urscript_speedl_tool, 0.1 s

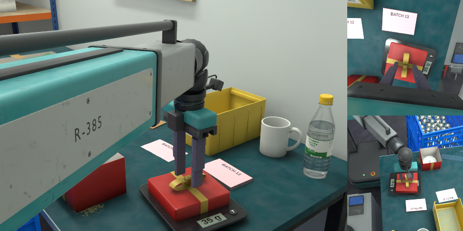R 33 453 757, 0 100 0, 57 0 -82, 52. Camera 527, 0 38 93, 100 0 0

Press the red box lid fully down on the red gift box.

speedl(in_tool([-0.002, 0.001, 0.027, 0.00, 0.00, 0.00]), a=5)
rq_move(152)
